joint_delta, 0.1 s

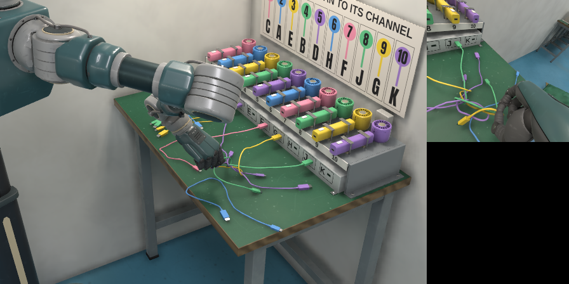R joints 82 72 -125 133 -149 89 -14, 363 -314 82, 25 10 -96, 11 -99 -7, 0, tips 18 46 104, 19 55 106, 7 45 63, -10 43 56, -22 42 51. Torso joints 759. Base. Camera -484 -1045 892, 64 54 -55, 65 -76 0

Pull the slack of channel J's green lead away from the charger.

R501506500499501500498500t502516489i503484490m500500500r500500500l500500500 B500500500
